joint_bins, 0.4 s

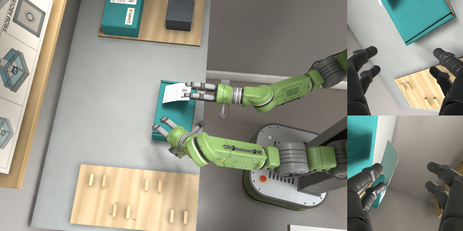R joints -40 -18 56 69 -43 -51 47, 623 63 194, 99 7 -15, 12 35 93, 72, tips 19 -44 147, 18 44 147, -18 44 147, -18 -44 147. L joints 15 7 70 44 63 -118 1, 657 246 195, 47 -28 -83, -71 43 -55, 90, tips 18 53 146, 18 -53 147, -18 -53 147, -18 53 146. Torso joints 741. Base. Camera 557 551 1287, 9 -33 -94, -97 -25 0

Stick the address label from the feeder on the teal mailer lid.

128 131 124 124 128 128 130 144 128 128 128 128 128 128 128 128 128 128 128 128 120 136 123 124 115 134 138 184 128 128 128 128 128 128 128 128 128 128 128 128 128 128 128 128
